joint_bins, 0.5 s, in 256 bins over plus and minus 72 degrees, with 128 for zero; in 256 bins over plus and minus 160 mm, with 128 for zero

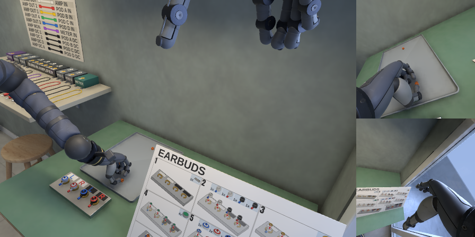R joints 120 34 -75 104 87 -103 69, 480 -100 582, 0 0 -100, 100 0 0, 96, tips 15 -12 123, 21 106 124, 4 106 125, -13 107 122, -28 104 102. L joints 19 64 -67 113 0 -62 121, 418 324 12, 16 -19 -97, -75 -66 1, 7, tips 17 -31 107, 18 -63 108, 7 -43 74, -10 -40 66, -21 -39 59. Torso joints 780. Base. Camera 350 -301 618, 35 80 -49, 93 -37 6

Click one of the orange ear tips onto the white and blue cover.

128 128 128 128 128 128 128 255 128 128 128 128 128 128 128 128 128 128 128 128 128 128 128 127 127 128 126 127 129 129 20 128 128 128 128 128 128 128 128 128 128 128 128 128 128 128 128 128 128 128
